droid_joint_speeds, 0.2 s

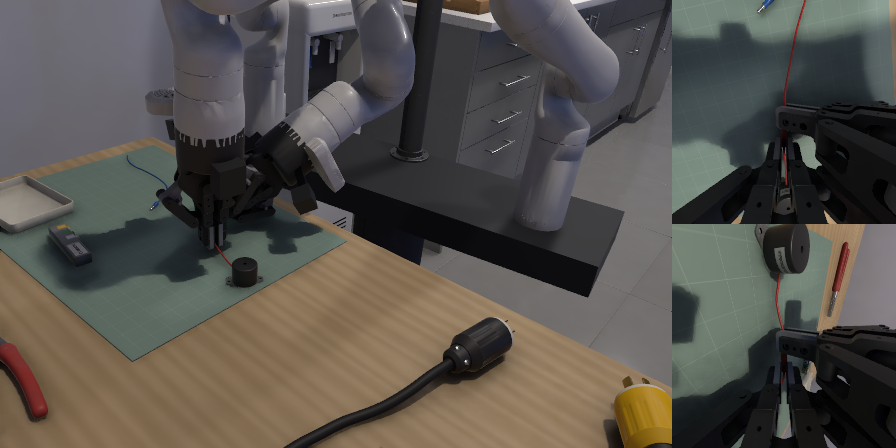R joints 61 55 12 77 61 57 -22, 623 32 34, 76 -37 -54, 55 -8 83, 4. L joints 21 58 1 41 -9 84 92, 654 61 39, -10 -11 -99, -93 36 5, 4. Camera 1126 512 418, -75 -44 -49, -54 84 7

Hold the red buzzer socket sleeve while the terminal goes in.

[0.00, 0.00, 0.00, 0.00, 0.00, 0.00, 0.00, 1.00, 0.00, 0.00, 0.00, 0.00, 0.00, 0.00, 0.00, 1.00]
